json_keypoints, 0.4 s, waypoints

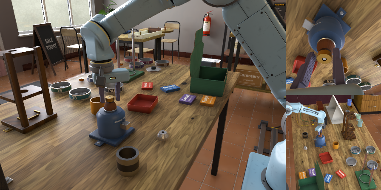R 597 123 134, 0 1 -100, 63 78 1, 36. Camera 181 581 401, 48 -79 -39, -86 -52 -1
{"arm": {"points": [597.2, 121.5, 254.0, 579.8, 100.9, 133.8, 615.1, 144.8, 134.3]}}

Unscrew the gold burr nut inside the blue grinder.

{"arm": {"points": [604.5, 107.0, 253.1, 575.9, 108.7, 133.1, 632.9, 107.3, 133.1]}}
